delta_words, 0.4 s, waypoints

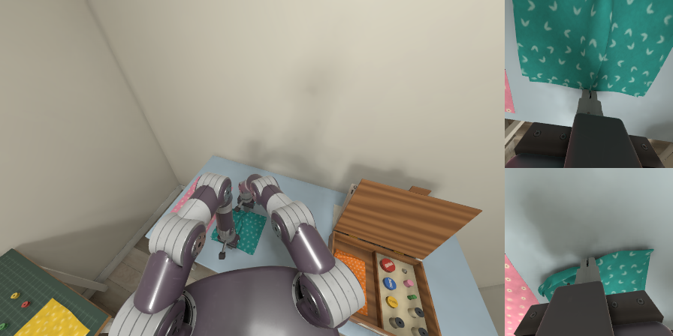R -30 904 513, 1 100 0, 93 -1 -37, 2. L -111 901 305, 0 100 0, 93 0 -37, 2. Base. Camera 936, 0 73 69, 100 0 0

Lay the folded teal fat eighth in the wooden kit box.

R left 7 up 130 near 19 tipaway 0 open 3 L left 8 up 130 near 18 tipaway 0 open 3 B500500500
